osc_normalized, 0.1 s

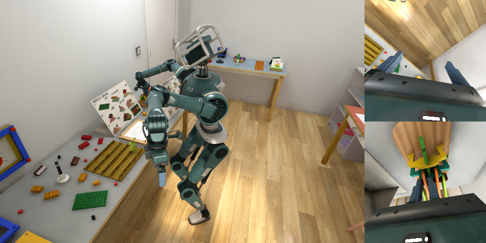R 287 -690 96, -29 -32 -90, 77 -64 -2, 16. L 390 546 364, 0 0 -100, 0 100 0, 110. Base. Camera 470 1082 932, -24 -80 -55, -96 27 3

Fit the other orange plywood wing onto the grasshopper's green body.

[-0.001, 0.000, 0.022, 0.000, 0.000, 0.000, 0.72, 0.000, 0.000, 0.000, 0.000, 0.000, 0.000, -1.00, 0.000, 0.000, 0.000]
